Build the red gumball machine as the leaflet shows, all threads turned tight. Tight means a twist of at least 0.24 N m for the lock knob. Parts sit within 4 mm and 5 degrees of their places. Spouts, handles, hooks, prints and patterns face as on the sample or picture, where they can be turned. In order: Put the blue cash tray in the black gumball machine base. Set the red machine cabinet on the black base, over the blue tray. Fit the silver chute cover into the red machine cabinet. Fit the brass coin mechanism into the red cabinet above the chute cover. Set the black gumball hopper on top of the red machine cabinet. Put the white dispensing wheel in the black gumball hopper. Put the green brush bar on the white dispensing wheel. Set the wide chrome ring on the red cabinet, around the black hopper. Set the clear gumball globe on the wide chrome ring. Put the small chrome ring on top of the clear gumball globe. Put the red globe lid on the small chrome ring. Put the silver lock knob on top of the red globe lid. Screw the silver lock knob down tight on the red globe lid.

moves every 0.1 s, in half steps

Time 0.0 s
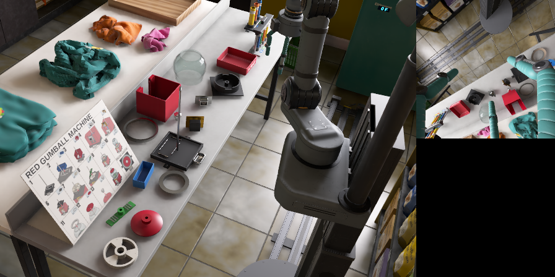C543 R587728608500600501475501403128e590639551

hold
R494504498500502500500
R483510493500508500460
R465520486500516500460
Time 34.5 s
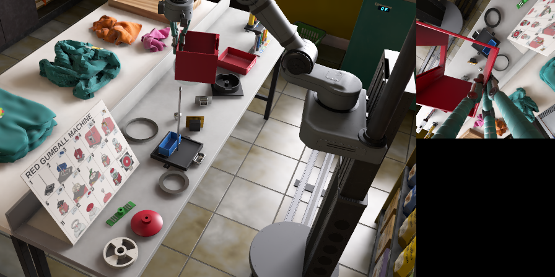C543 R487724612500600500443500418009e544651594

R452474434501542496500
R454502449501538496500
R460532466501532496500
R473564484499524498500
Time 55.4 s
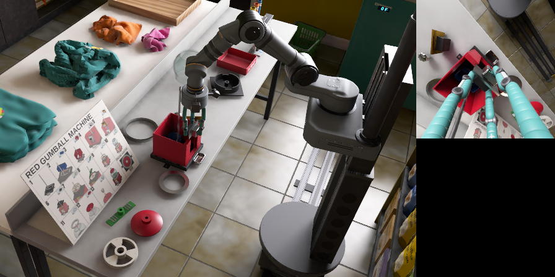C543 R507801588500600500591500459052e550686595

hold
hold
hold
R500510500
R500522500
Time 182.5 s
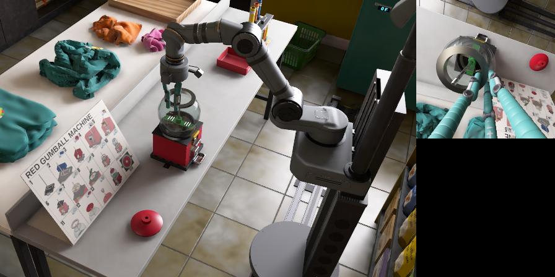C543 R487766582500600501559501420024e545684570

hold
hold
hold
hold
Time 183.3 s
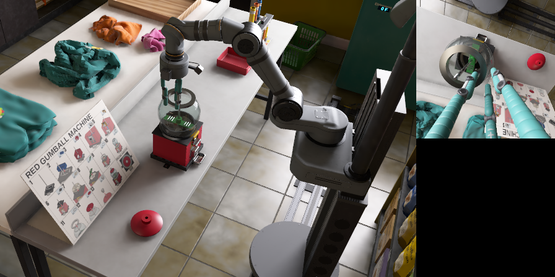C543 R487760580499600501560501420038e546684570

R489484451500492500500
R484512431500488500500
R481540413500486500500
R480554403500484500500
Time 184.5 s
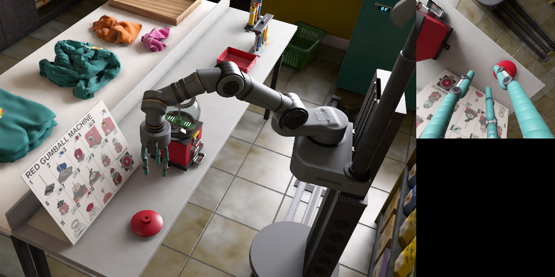C543 R476795523501600501584500446057e531701538

R479576407499482502500
R481574407499482502500
R482566418499484502500
R482558432498488501500
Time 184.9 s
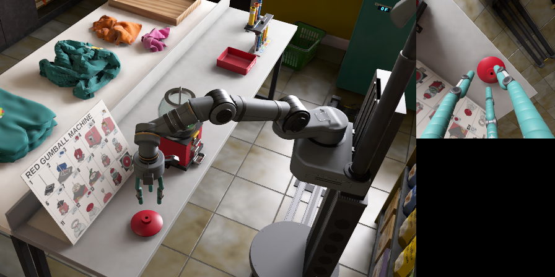C543 R473810504501600501590500457057e525718525

R486540454497492503500
R491524473
R494508486499498502500
hold
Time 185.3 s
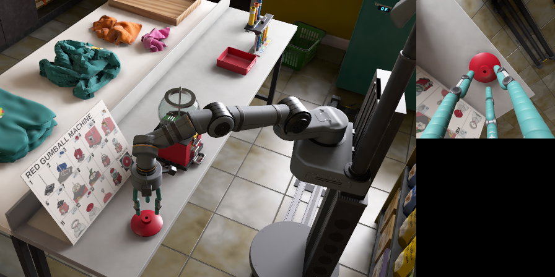C543 R471815498500600501591500459057e525728520

hold
hold
R499500502
hold
hold
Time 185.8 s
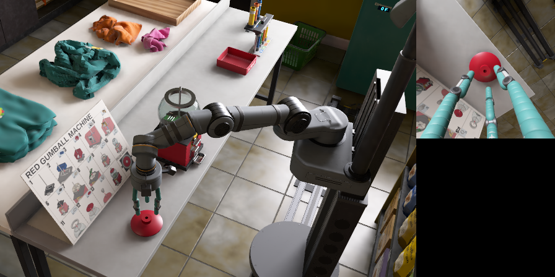C543 R471815498500600500591500459057e524728520

R500508500
R498518501
R496534501
R494546500
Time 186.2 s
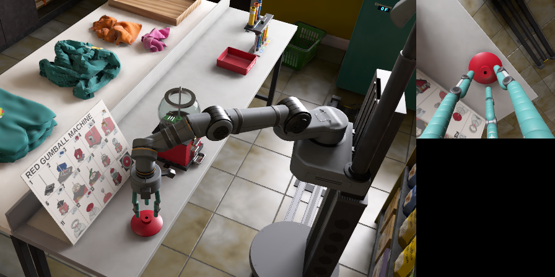C543 R471819499500600500591500459057e524731520

R496554499
R496552501
R498540499498500501500
R498524499
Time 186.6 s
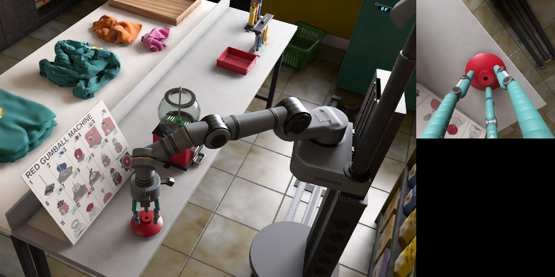C543 R470830499500600500591500459057e523740520

R498510499
hold
hold
R500500500500500500466
hold
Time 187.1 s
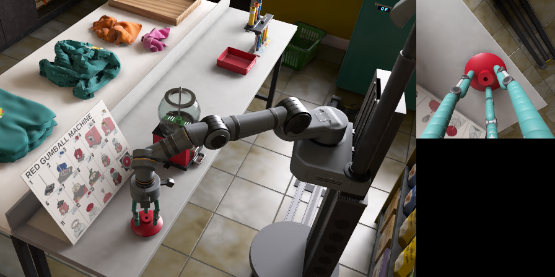C543 R470831499500600499591500459056e523741520

hold
hold
hold
hold
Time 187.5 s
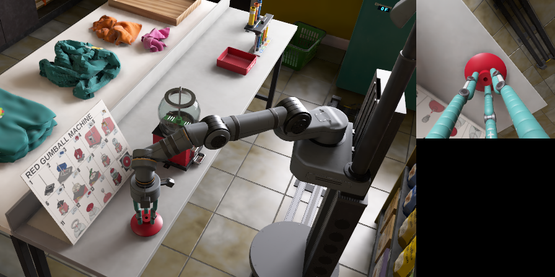C543 R470831499500600500591500459034e523741520

hold
hold
hold
hold
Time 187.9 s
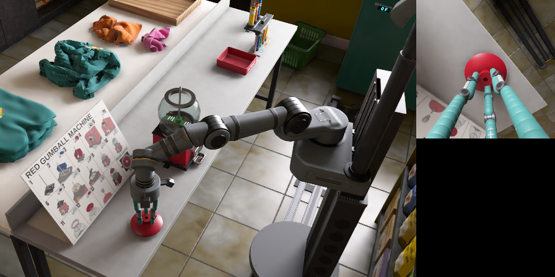C543 R470831499500600500591500459033e523741520

R500486500
R500470500500502500500
R499440502500516500500
R503416505500532500500
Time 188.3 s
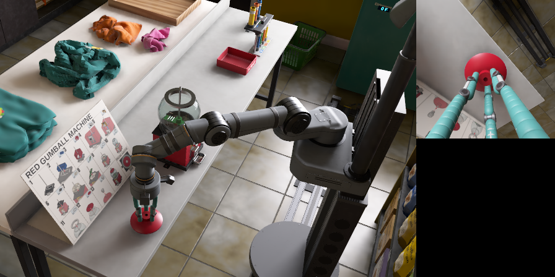C543 R470824499500600499589500455033e523735520

R505392510500544500500
R508378517501552498500
R509374526501556498500
R511378534501556498500
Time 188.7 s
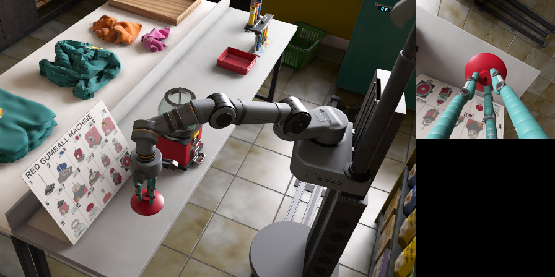C543 R471800502499600499567500426033e526718523

R515382544501556498500
R518384553501556498500
R521390564501556498500
R523398573501558498500
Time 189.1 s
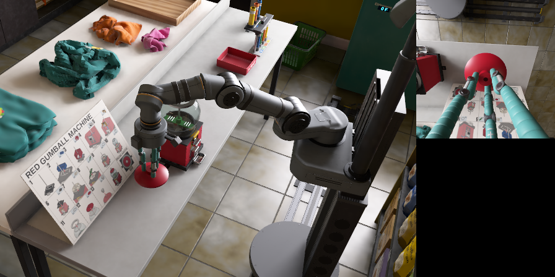C543 R474775513500600499532499405033e531703530

R524406582501558498500
R528414589502556499500
R531422596502556499500
R533430601501556498500
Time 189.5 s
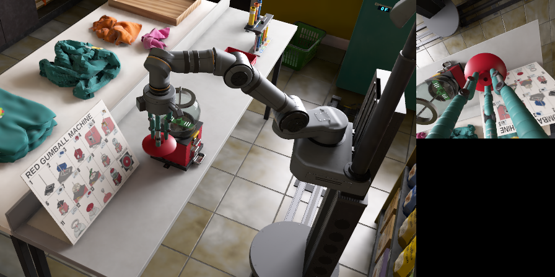C543 R479759529499600500496500400033e537692541

R533440609501556498500e533464553
R534448612500556500500e531468551
R536454612501556498500
R535458616501556498500
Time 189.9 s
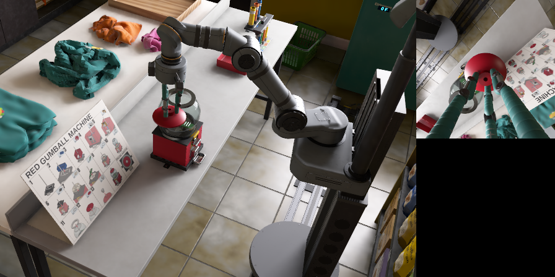C543 R485746551499600499456499410033e544685553

R534462620501556498500
R535464618501558498500
R535468616500556500500
R535472618500556500500
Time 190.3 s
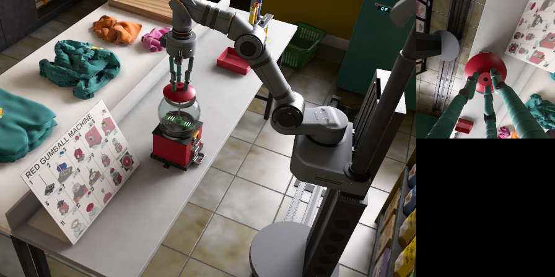C543 R493737580499600499420499440033e548682566

R535480618501554498500
R533490616501552498500
R529508596501546498500
R523522571500538500500
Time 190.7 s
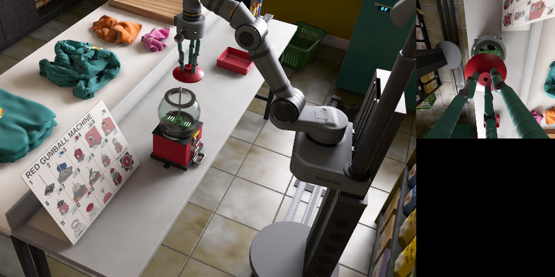C543 R500735604500600499403499474033e550683581

R513528541502526501500
R505526518502516501500
R501516504502508499500
hold
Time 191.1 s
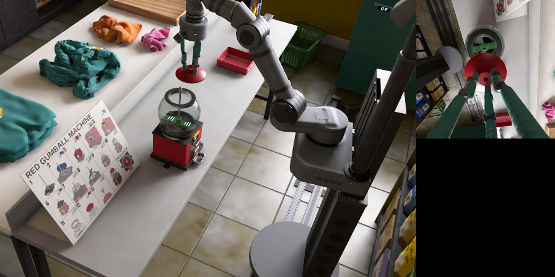C543 R502741610500600499401500488033e551684582

hold
hold
hold
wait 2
R496500493
